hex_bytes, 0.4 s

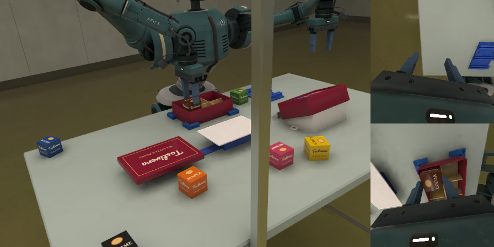R -11 380 1025, 1 100 0, -52 1 86, 50. L 527 312 1310, 0 100 0, -94 0 -34, 66. Base. Camera 469, -3 42 91, 100 8 0

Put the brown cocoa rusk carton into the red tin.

80F7F98EF7FC80C7FE8FC800800800800800800662800800800
